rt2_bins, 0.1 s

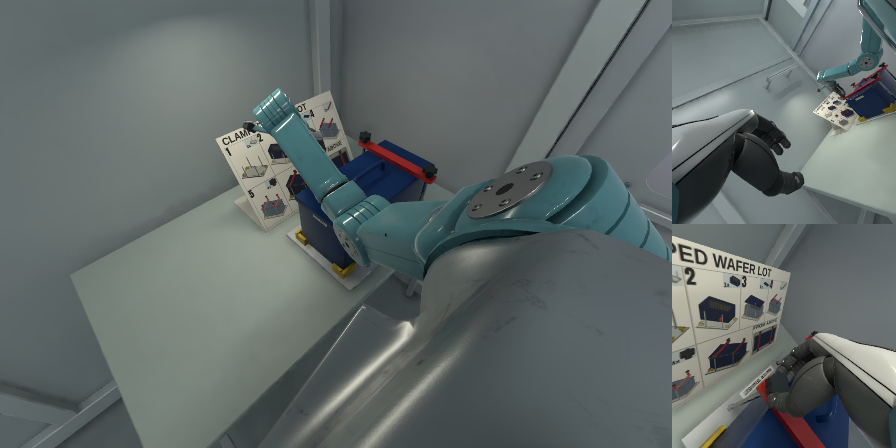R 516 -516 948, 0 1 -100, 9 -100 -1, 27, tips 13 25 124, 21 67 125, 4 67 125. L 297 289 1036, 40 -51 -76, -52 56 -64, 40, tips 15 -20 124, 22 -74 125, 4 -74 125. Base. Head -54 49. Camera 97 -63 1416, 39 -53 -75, -81 -59 0

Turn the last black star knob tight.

0 128 128 128 128 128 128 223 128 128 128 128 128 128 128 128 128 128 128 128 128 128 128 149 128 128 128 128 128 128 128 128 128 128 128 128 128 128
